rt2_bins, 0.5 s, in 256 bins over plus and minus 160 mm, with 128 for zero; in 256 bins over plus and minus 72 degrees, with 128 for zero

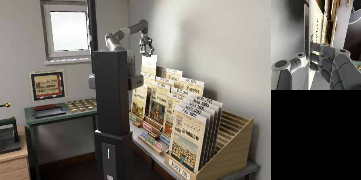R 681 169 624, 6 -11 -99, -86 51 -11, 0, tips 0 -27 175, 30 -7 168, 0 -7 168, -30 -7 167. Base. Camera -1248 -909 820, 82 52 -23, 53 -85 -3

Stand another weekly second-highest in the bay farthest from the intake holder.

0 127 136 98 127 127 128 255 128 128 128 128 128 128 128 128 128 128 128 128 128 128 128
